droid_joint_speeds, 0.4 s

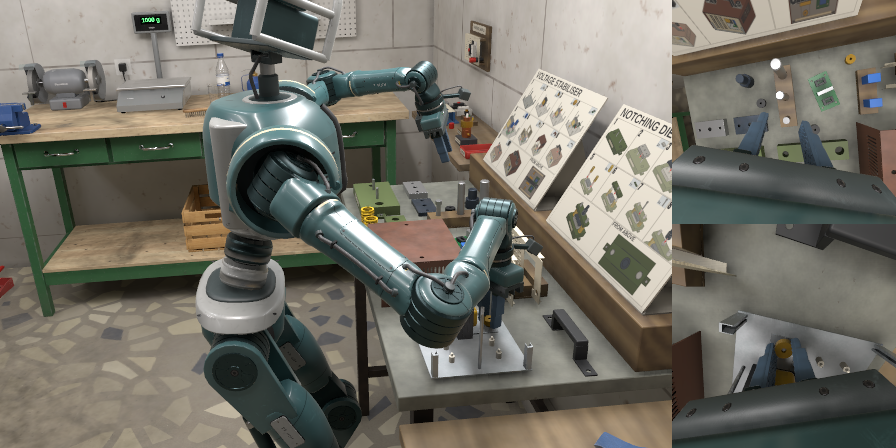R joints 55 40 -66 109 -114 98 33, 417 -164 881, 0 0 -100, 47 -88 0, 21. L joints 95 74 -83 118 -101 90 23, 444 348 1056, 33 10 -94, -32 -92 -21, 44. Torso joints 415. Base. Camera 86 -1201 1524, 4 92 -38, 100 -6 -4

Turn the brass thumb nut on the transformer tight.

[-0.21, -0.08, 0.26, 0.01, -0.16, 0.16, 2.07, 0.86, 0.00, 0.00, 0.00, 0.00, 0.00, 0.00, 0.00, 0.60, 0.000, 0.000, 0.000, 0.000]
